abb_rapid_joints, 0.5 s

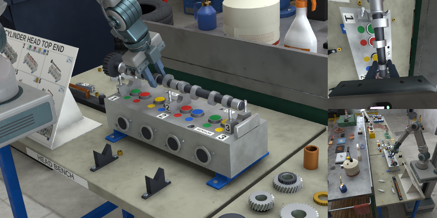R joints 62 24 15 128 43 18 0, 401 -290 189, 40 1 -92, 92 1 40, 30. Torso joints 601. Base. Camera -470 -1262 712, 61 67 -43, 71 -70 -9
MoveAbsJ [62.0,24.3,14.8,128.1,42.9,17.8,0.1], vmax, fine, tool0;
g_MoveTo 29.6;
Set_torso [601.4];
Set_base [0.0,0.0,0.0];

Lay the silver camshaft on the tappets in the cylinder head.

MoveAbsJ [64.0,24.7,16.8,128.9,44.7,15.9,-2.1], vmax, fine, tool0;
g_MoveTo 19.3;
